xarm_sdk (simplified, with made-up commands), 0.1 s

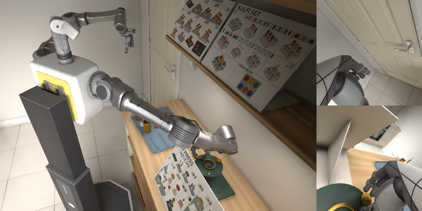R 285 -645 119, 2 0 -100, -14 99 0, 29, tips 15 27 134, 26 72 136, 6 71 135, -11 47 60. L 662 81 488, 0 0 -100, -94 -35 0, 104, tips 9 10 133, 25 -112 135, 6 -113 135, -11 -113 131. Base. Camera -555 -843 1083, 70 40 -59, 49 -87 1
right.set_servo_cartesian([284.9, -645.0, 119.2, -179.9, 0.9, -172.1])
right.set_gripper_position(234)
right.move_thumb(14.7, 26.9, 133.6)
right.move_index(26.3, 72.1, 135.7)
right.move_middle(6.2, 71.3, 134.8)
right.move_ring(-10.6, 46.7, 60.4)
left.set_servo_cartesian([662.3, 81.3, 487.7, 180.0, 0.2, -69.8])
left.set_gripper_position(850)
left.move_thumb(8.8, 9.9, 133.1)
left.move_index(24.9, -112.5, 134.8)
left.move_middle(6.5, -112.6, 135.3)
left.move_ring(-11.4, -113.2, 131.3)
base.move(0.0, 0.0, 0.0)

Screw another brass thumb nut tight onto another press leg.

right.set_servo_cartesian([283.8, -644.5, 119.8, -180.0, -0.1, -143.6])
right.set_gripper_position(237)
right.move_thumb(15.1, 26.5, 133.5)
right.move_index(26.3, 72.6, 135.7)
right.move_middle(6.2, 71.1, 134.8)
right.move_ring(-10.6, 45.2, 63.4)
left.set_servo_cartesian([661.6, 81.8, 488.1, 179.9, 0.1, -69.8])
